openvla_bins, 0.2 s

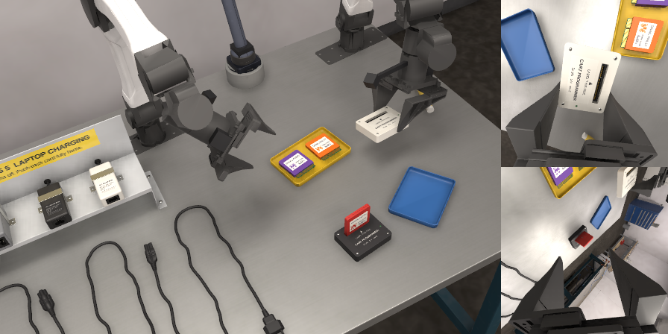R 16 -36 1043, 83 44 35, 54 -80 -25, 75. L 293 -101 1178, -3 83 55, -52 -48 70, 70. Camera 918, -11 -67 -73

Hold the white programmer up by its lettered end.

139 117 125 127 142 105 255 105 124 106 110 142 139 203
